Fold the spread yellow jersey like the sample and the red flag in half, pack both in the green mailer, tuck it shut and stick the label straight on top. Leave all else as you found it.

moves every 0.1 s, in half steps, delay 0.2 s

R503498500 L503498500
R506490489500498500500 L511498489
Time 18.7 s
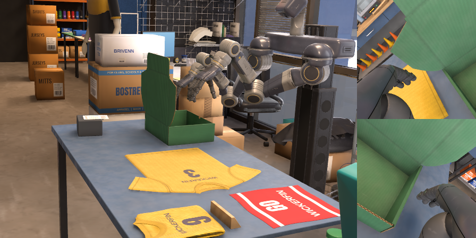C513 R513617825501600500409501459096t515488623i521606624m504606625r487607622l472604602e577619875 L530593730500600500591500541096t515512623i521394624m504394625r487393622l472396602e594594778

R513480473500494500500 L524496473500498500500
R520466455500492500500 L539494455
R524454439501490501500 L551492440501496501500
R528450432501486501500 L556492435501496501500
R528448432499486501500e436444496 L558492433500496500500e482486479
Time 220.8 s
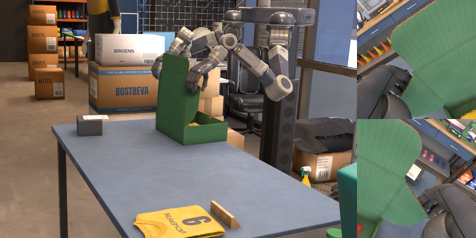C513 R487586815501599485406496467049t515515625i521579625m504579625r487578621l473579609e510563906 L524586735489599510586504550048t515483624i521418625m504422625r487422622l473420609e614584744

R492502500476514496500i500508501m500503500 L506502486517484517500
R492502500477512497500m500504501 L506502486517484517500
R490502501476512499500i500503500e523528517 L504502484517482517500
R490502501475514497500 L504502484517482517500
R493502501479512499500 L504504487514484514500t501500500
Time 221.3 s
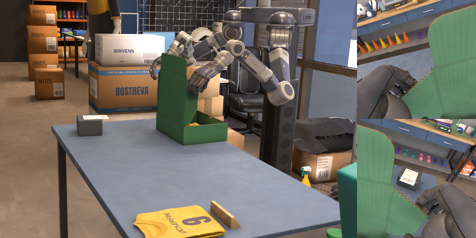C513 R483586813501593463402493480043t515519624i521577625m504576625r487577621l473579609e516572911 L524586731471593523576508565045t514483624i521423625m504423625r487422622l473421609e618591750

R494502500484510499500 L504502490511488511500
R497502500490506499500 L504500496507494507500e509504508
L503500500501498504500
hold
L501498501500500500500
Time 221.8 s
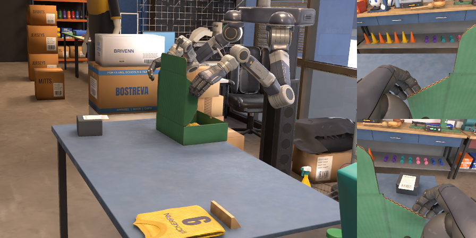C513 R481587813498585447401492492045t515517624i521577625m504577625r487577621l473579609e522579913 L524587728456585530566507575045t515483624i521423625m504423625r487422622l473421609e621595756

hold
Rt500506500i500496500m500495500r500495500l500496500 Lt500496500i500505500m500504500r500505500l500504500
R501498501
Ri500496500m500495500l500496500 L500498503t500496500i500505500m500504500r500505500l500504500
Rt500504500i500496500m500495500r500496500l500496500 L499498501t500496500i500505500m500504500r500505500l500505500
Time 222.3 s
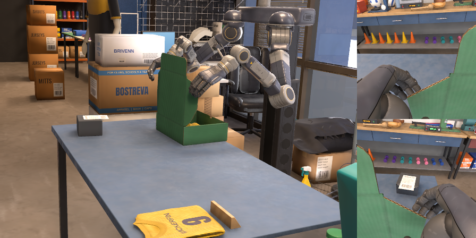C513 R481587813498585447401492492043t515517624i521576625m504576625r487577621l473579609e522579913 L524587728456585530566508575044t515482624i521424625m504424625r487423622l473421609e621595756

R500498503499500499500m500495500r500496500l500495500 L500498500501500499500i500505500m500504500r500505500
Rt500503500i500497500m500495500r500496500l500495500 L500498500t500496500i500505500m500504500r500505500l500505500
R500498500501500499500t500503500i500497500m500495500r500496500l500495500 Lt500496500i500505500m500504500r500506500l500505500
Rt499503500i500497500m500495500r500496500l500495500 L499498501499500499500t500496500i500505500m500504500r500506500l500505500
R501498501t499503500i500497500m500495500r500496500l500495500 Lt500496500i500505500m500504500r500506500l500505500
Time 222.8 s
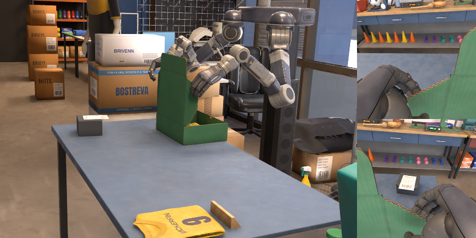C513 R481587813498584446401493492029t516524624i521570625m504567625r487569621l472571609e522579913 L524587728457585531566507575030t515477624i521432625m504431625r487432622l472429609e621594755

R500498503500502500500t500504500i500497500m500495500r500496500l500495500 L500498503501500499500t500496500i500505500m500504500r500506500l500505500
Rt500504500i500497500m500495500r500496500l500495500 L501498501t500496500i500505500m500504500r500506500l500505500
R501498501500500497500t500504500i500497500m500495500r500496500l500495500 L500498500t499496500i500505500m500504500r500506500l500505500
Rt500504500i500497500m500495500r500496500l500495500 L500498500t499496500i500505500m500504500r500506500l500506500
Rt500504500i500497500m500495500r500496500l500494500 L499498501500500497500t500495500i500505500m500504500r500506500l500506500
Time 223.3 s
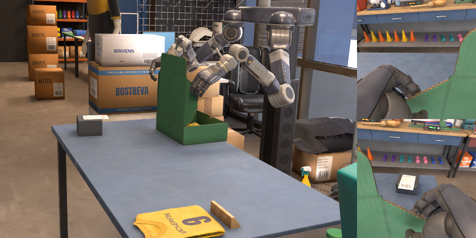C513 R481586812499585447401494492017t515530624i521565625m504559625r487562621l472563609e521578912 L523587728458585531566506575016t516470624i521441625m504437625r487442622l472437609e620593754

Rt500504500i500497500m500495500r500496500l500494500 Lt500495500i500506500m500504500l500506500
Rt500504500i500497500m500495499r500496500l500494500 L500498500t500495500i500505500m500504500r500501499l501505500
R501500501t500504500i500496500m500500499r500496500 L501498501t500495500m500504500
R501498501501500499500t500504500r500496500 Lt500499500m500505500
Rt500499500i500496500m500502500r500496500 Lm500505500
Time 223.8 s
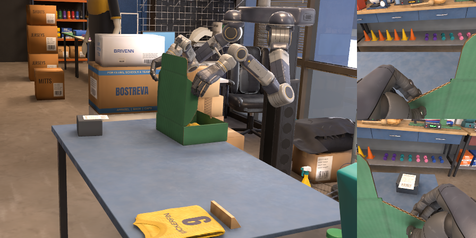C513 R480586812500585447400495492007t515535624i521561625m504553626r487557621l472555609e521578912 L523587727459586531566505575004t515464624i521448626m504443625r487448622l472445609e619593753

Ri500496500r500496500 Lt500497499i500503499m500499500l500503500
R501500501i500496500 Lt501490497i499506498m500500499l500504500
Ri500496500r500501500 Lt502483495i499509497m500501499r500501500
Ri500496500r500501500 Lt502481493i499511496m500503498
Rt500504499i500499500m500499500r500499500 Li499512495m500504498r501502499
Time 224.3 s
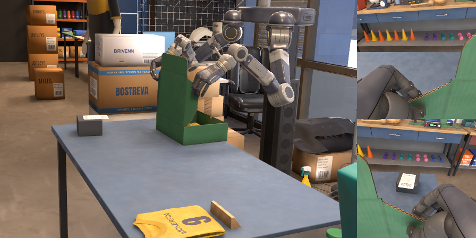C513 R480586812500585448400495492005t515535624i521555625m504555625r487552622l472553609e520578912 L523586727459586531566505575001t515463624i521448626m504446625r487447621l473449610e619593753

Rt501510497i500497498m500497499r500499500 Lm500505498r501503499
Rt501516495i500494497m500496498r500498499l500498500 L501498501
Rr501498499 Lr500502499
Rr501497499 Li499512495m501504498
Rm501496498
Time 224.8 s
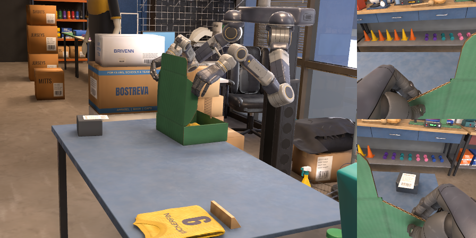C513 R480587812500585448400495492000t515539624i521552625m504553625r487552621l472552609e520578912 L522586727459586531566505575000t515461624i521449626m503447625r488447621l473451609e619593753

Rt501514495i499493497
R501498501499502501500
R501498501499504501500m500495498 L500498503500498500500
R501498501500506500500 L500498503500494500500
R501498501500508500500 L501498504501492501500
R501498501499510499500 L500498506501492501500
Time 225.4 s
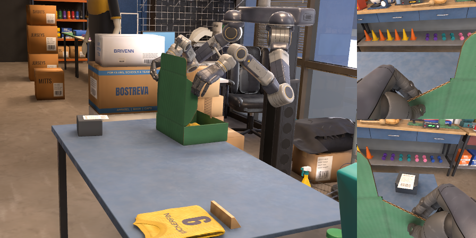C513 R480587812499585448400495494000t515539624i521552625m504553625r488552622l472551609e521578912 L522586727458586530565505576000t515461624i522449626m504447625r487447621l473451609e619593753

R503498503499514499500 L497498506500490500500
R501500501500516500500 L497498506500486500500
R501500501500516500500 L497500506500484500500
R501500501499516499500e493498484 L497500506500484500500
R501500499499518499500 L496500507501484501500
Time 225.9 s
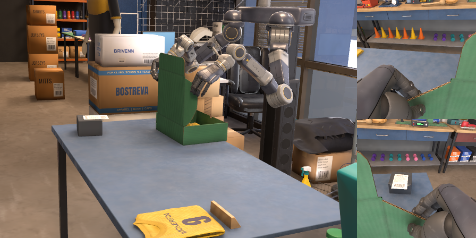C513 R480586812493585448400495506000t515539624i521552624m504553625r488552622l472551609e520579909 L522586728455585526556504583000t515461624i521449626m504446625r487447621l473451609e618594755

R501500499499520499500 L494500509501482501500
R501502499499520499500 L493500510501482501500
R500502500499520499500 L492502511501482501500
R500502497499520499500 L490502510501484499500
R501502496497518500500 L490502510501484499500
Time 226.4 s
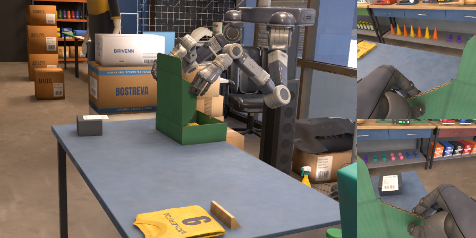C513 R480586812484585449403496523000t515539624i521552624m504553625r488552622l472551609e519579903 L520586729450585519542504591000t515460624i522448626m504446625r487447621l473451609e616595757

R500504494499518499500 L489504511501484501500e487496499
R499504496499518499500 L490504513501484501500
R500504494499518499500 L489504511503484500500
R500506494499518499500e494492475 L486504514501486499500
R500506494499516499500i499494498r501495498 L486504514500488500500
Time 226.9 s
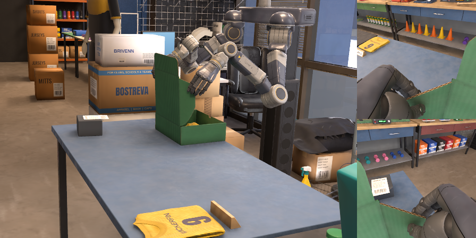C513 R479586811475584452409497542000t515539624i521552624m504554625r487553622l472551609e518578895 L518586730448585510525504597000t515460624i522448626m504446625r487447621l473451609e611595757

R499506493500512500500 L486504514501490501500
R500506492499512499500 L486504514503490500500t502485495i498514495
R500506492499510499500 L485504513503492500500
R499506493499508499500 L485506513500494500500
R499506493499506499500 L486506511500496500500
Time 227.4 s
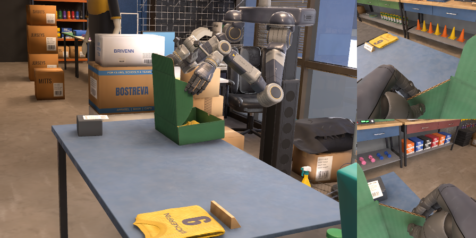C513 R479586810469584456415497553000t515539624i521552625m504554625r488553622l472551609e516576889 L515586732447584505514503599000t515460624i521447626m504447624r487448621l473451609e607593757

R499506493499506499500 L487506513
R499506493 L487506513501500499500
R499506490499502499500 L486506511501500499500
R497506492499502499500 L486506511
R499506493500502500500 L489508511501500499500
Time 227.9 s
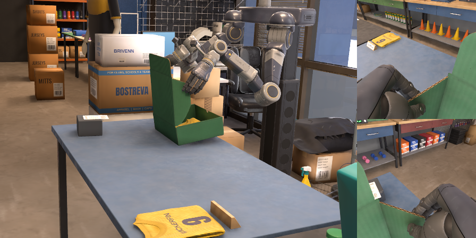C513 R478586808467584457418497557000t516539624i521552625m504553625r488552621l472551609e516576886 L512586733446584503511503599000t516460624i520447626m504448624r488449620l473451609e604593757

R500506494 L490508510t500485494m500501500
R500506494 L490506510
R500506494499500499500 L492506511
L493506510
Ri500493497r500498499 L494506509
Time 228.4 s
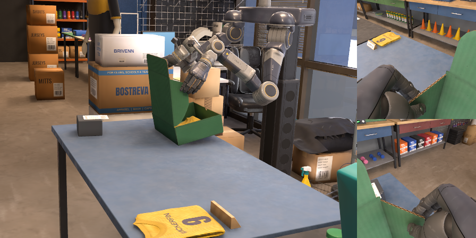C513 R477586807466584457419497558000t516539624i521552625m504553625r488552621l472551609e516575885 L510586734446584503509503600000t516460624i520446627m504448624r488449620l473451609e602592756

hold
Lt498485494
hold
R501506499
hold
R501504499
R501500499 L496502507
R501498499 L496498507
R501496499 L496496507
R501494499 L497496509
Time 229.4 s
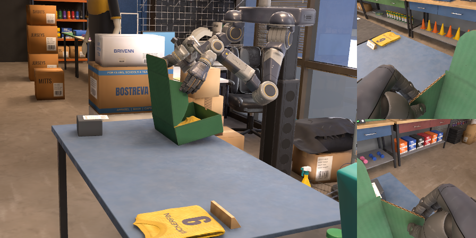C513 R477586807467584457419497558000t516540624i521553625m504553625r488551621l472551609e516575884 L510586734446584503509503600000t516460624i520446627m504449624r488449620l473451609e602592756

R501494499499500501500 L500496508
L501496507499502501500
R504498499
R506500500497498503500 L501500504500502503500
R506500500496498504500t500513495i499491496r500499500 L503500506499502504500
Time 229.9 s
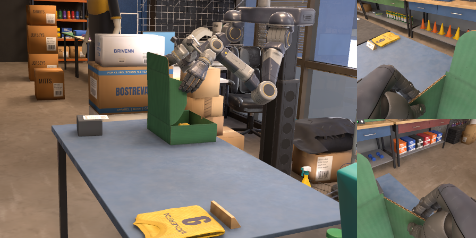C513 R476585807466584458419497559000t516540623i521554625m504553625r488551621l472551609e516575884 L509585735446584503510503600000t515460624i520446627m504448624r488449620l473451609e601591756

R506500500497498506500 L503500506496502507500t498485494
R506500500497498509500 L501500507494502509500
R506500500494498509500 L503502506497502509500
R506500500494498509500 L503500506496502510500
R507502499496498510500 L504502507496502510500
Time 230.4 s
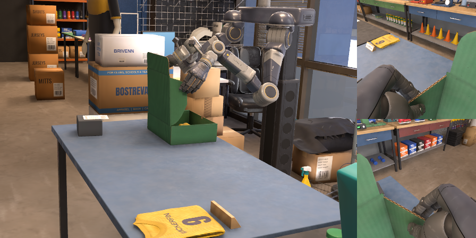C513 R477585807462581455419494559000t516540623i521554625m504553625r487551621l472551609e517577886 L509585735442581500509506599000t515460624i520446627m504448624r488449620l473451609e605594759

R508500500494498511500e501504510 L504502507496502510500
R507500501494498511500 L503500506496502510500
R506500500496498510500 L501500507496502510500
R504500499494498509500 L501500507494502509500e517508511
R504500499496500507500 L503500506496502507500
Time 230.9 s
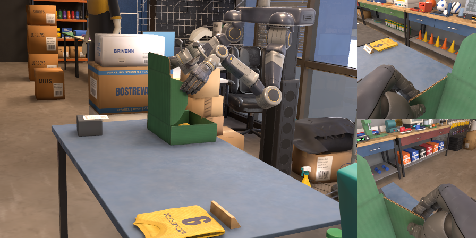C513 R478586807455576452420490559000t516540623i521554625m504552624r487551621l472551609e518578888 L510586735435576498509510599000t515460624i520446627m504448624r488449620l473451609e608598763

R504500501497500506500 L503500506497502506500m499500500
R503502500499498504500 L501500504497502506500
R503502500497498503500 L501502504
R504502499499498501500 L500502506
R504502499 L499502504
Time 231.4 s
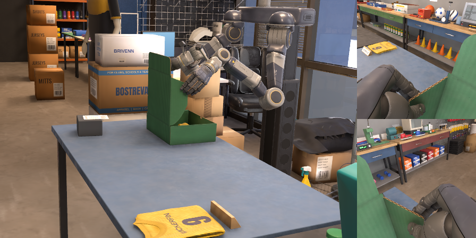C513 R478586807451572451421486559000t516540623i521554625m504552624r487551621l472551609e519580890 L510586735431572496508514599000t515460624i520446627m503448624r488449620l473451609e612600766

R503502497 L499502504
R503502497 L501502504
R504502499 L501502504t498486495i499516494m501501500
hold
R501502499 L499502504
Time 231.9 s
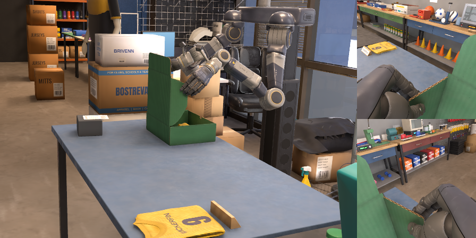C513 R478587807450571450421486559000t516540623i521554625m504552624r487551621l472551609e519580890 L511587735430572496508514599000t515460624i520446627m503448625r488449620l473451609e613600767

hold
hold
R507500496t499510497i499491497m500497499 L501502507500504500500t499489496i501514495
R511500494500496500500t500504499i500497499m500499500 L503500511500506500500t499496499i501505499m500501500
R513500493500494500500t500499500i500501500m500501500r500501500l500501500 L503500514500506500500t500501500i500499500m500499500r500499500l500499500
R513500493500492500500t500498500i500502500m500502500r500502500l500502500 L503502514500506500500t500502500i499499500m500498500r500498500l500498500
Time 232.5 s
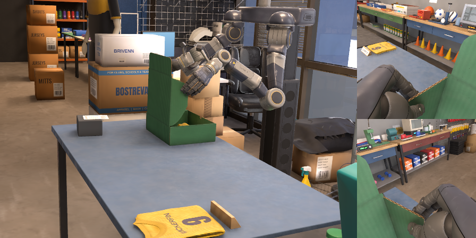C513 R479587807451571450421486559000t516540624i521555625m504552625r487551621l472551609e520580890 L511587736430572497509514599000t514460624i518446627m504447625r488449620l473451609e613601767

R513500493t500496500i500502500m500503500r500504500l500504500 L501502516500506500500t500504500i499498500m500496500r500496500l500496500
R513500493500494500500t500495500i500502499m500504500r500505500l500505500 L501502516t500505500i499498500m500496500r500495500l500495500
R513502490500494500500t500488500i500510499m500510499r500514500l499516500 L503502514500506500500t500511500i500490498m500490500r500488501l499484501
R511502491500494500500t499480501i500516499m500523500r500523501l499520500 L501502513t501518500i501482496m500483499r500483501l500480500
R513500493500494500500t499481501i500522498m501521499r500519501l500523500 L501502513500506500500t501520500i502478495m500477499r500480501l500479500
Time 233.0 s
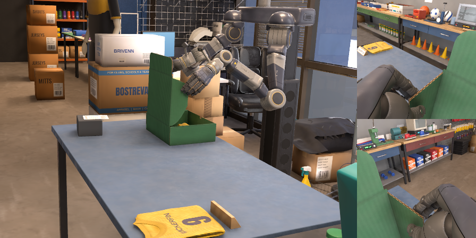C513 R481587806453571448418486556009t516536624i521561626m504558625r487555621l472556609e520581890 L511587739430571499513514598009t514464624i517438628m504442625r488444620l473446609e615602769

R511500494500494500500i500519497m501521498r500512500l501513500 L503500514i503481495m501481498l500487500
R511500494500494500500t500494500m500507500r500506500l501508499 L504498513500504500500t500507500i504488497m501482498r500491500l500489499
R510500496500496500500i500501500r500504500 L503498511500504500500i503499501m500491499r500496500
R510500496500496500500i500494502m499496502 L501500510500504500500i501506503m499503501r500498500
R510500496500494500500i500492503m500495501 L503500511500504500500i500509504m499509502
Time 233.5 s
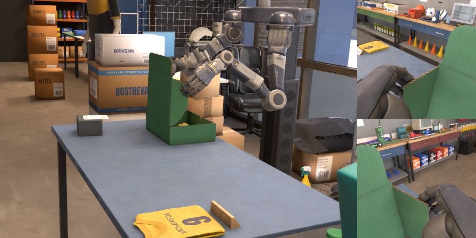C513 R484587804455571446416486552055t515516625i521587623m505584624r487579622l472580609e520581890 L512587742430571502517514598056t515485624i520413622m505415624r487421622l472422610e615602770

R510502496i501492502e497498503 L503502511500506500500i499510503
R510502496500496500500i501492501m500496500r500499500e496496501 L501502513500506500500i499511501m500504501
R510502496500494500500i501492500 L501502513500506500500i500510500r500501500
R508500494i500491500m500499500 L501504513i500510500
R507500496500494500500m500501500 L500502511501504499500
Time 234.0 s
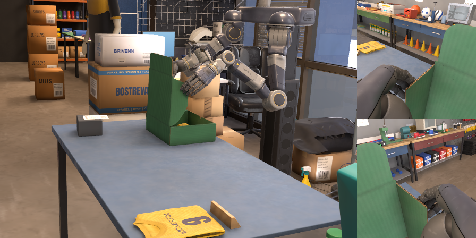C513 R486588803457571445414486549052t515514625i521583626m504579625r487581622l472581609e520581890 L512587744430571505521514597053t515486624i521416626m504420625r487419622l472418609e616603772

R504500496 L500502508501506499500i500509499
R504500496500494500500i500494499 L499502507500506500500
L499502507500506500500
Ri501496499
R503500500
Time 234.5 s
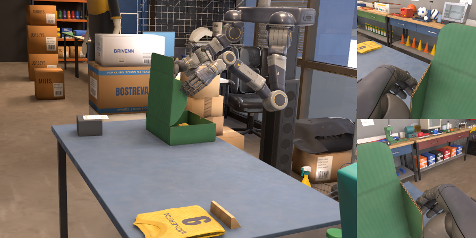C513 R487588801459571443412486545049t515514625i521578626m504579625r487580622l472581609e520581891 L512588745430571507524514596050t515486624i521422626m504420626r487420622l472418609e617603773

Ri501498500 Li500504499
hold
Li500503499
R503500497i500498500 L500500506
L499500507i500503500
R503498494i500498500 L497500509i500503500
R503500491500498500500 L496502510
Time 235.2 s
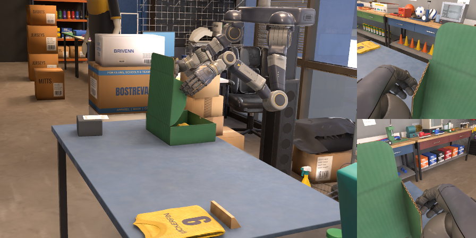C513 R487588801460571443412486545049t515514625i521579625m504579625r487580622l472581609e520581891 L512588746430571508526514596050t515486624i521421625m504420626r487420622l472418609e617603773

R503500491 L496502510
R503500494 L496500510i501504500
R501500493 L494502511
R501500493 L493502510i501505500e496496487
R503500491 L493500510
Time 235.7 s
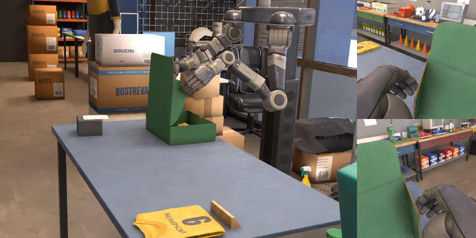C513 R488588799460571442412486544050t515514625i521579625m504579625r487580622l472581609e520581889 L511588747430571508525514596051t515486624i521420625m504420626r487420622l472418609e617603772

R501500493 L494500509
R501500493 Li500506500
R500500494 L496500507i500507500
R501500496 L496500507
hold
